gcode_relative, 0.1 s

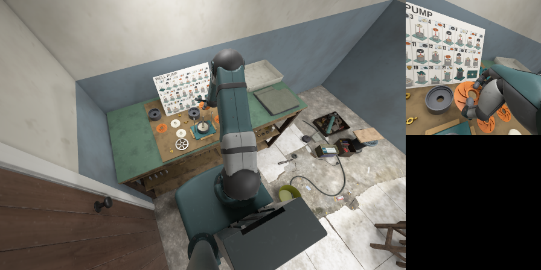R 642 -159 179, 23 25 -94, 74 -67 1, 16, tips 17 24 107, 18 66 108, 7 44 67. Base. Head -24 60. Camera 1 145 983, 46 -21 -86, -41 -91 0

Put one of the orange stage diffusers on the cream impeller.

G91 G1 X-17.3 Y11.5 Z7.0 A0.0 B0.2 C0.4 S0.6
